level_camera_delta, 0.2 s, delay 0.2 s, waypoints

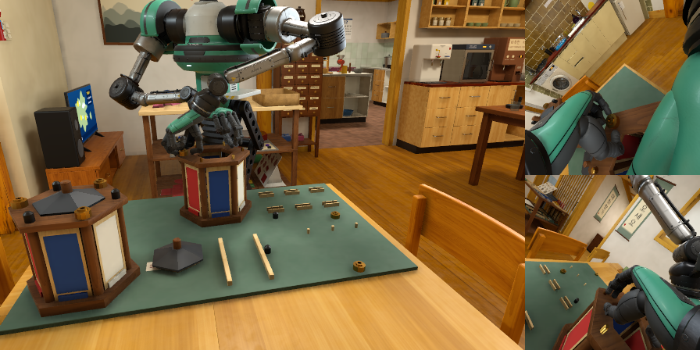R -85 253 994, 35 87 -36, 60 -50 -63, 15, tips 15 32 124, 24 62 125, 6 62 125, -10 40 66, -21 39 60. L -221 275 922, 1 100 -1, 100 -1 8, 19, tips 17 -23 106, 17 -70 108, 7 -43 74, -10 -40 65, -22 -40 59. Base. Camera 468, 0 34 94, 100 0 0

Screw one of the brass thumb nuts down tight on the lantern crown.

R498508499502501502516t498484503i500500500m500500500r500499500l500500499 L499500500500498500495t500496500i501504500m500499499r500500501l500500500
